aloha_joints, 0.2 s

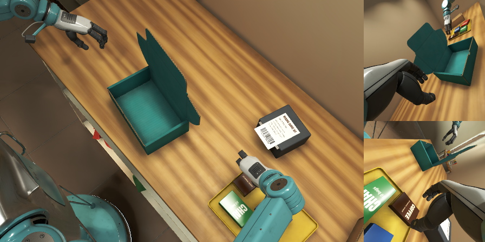R joints 74 58 -79 65 122 -57 -99, 566 -380 862, 30 -3 -95, 12 99 0, 69, tips 15 5 124, 21 89 125, 4 89 125. L joints 46 64 -42 113 81 -46 -12, 502 229 952, 17 -19 -97, -66 71 -26, 40, tips 15 -19 125, 21 -74 125, 4 -75 125. Torso joints 294. Base. Camera 217 -461 1858, 29 31 -90, 71 -71 -2
[0.802, 1.119, -0.733, 1.976, 1.406, -0.796, -0.202, 0.42, 0.015, -0.019, 0.125, 0.021, -0.074, 0.125, 0.004, -0.075, 0.125, 1.285, 1.017, -1.377, 1.139, 2.127, -0.988, -1.721, 0.72, 0.015, 0.005, 0.124, 0.021, 0.089, 0.125, 0.004, 0.089, 0.125, 0.294, 0.000, 0.000, 0.000]

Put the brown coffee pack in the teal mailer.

[0.804, 1.117, -0.734, 1.972, 1.407, -0.798, -0.205, 0.42, 0.015, -0.019, 0.125, 0.021, -0.073, 0.125, 0.004, -0.075, 0.125, 1.285, 1.018, -1.379, 1.143, 2.121, -0.983, -1.717, 0.72, 0.015, 0.005, 0.124, 0.021, 0.089, 0.125, 0.004, 0.089, 0.125, 0.294, 0.000, 0.000, 0.000]
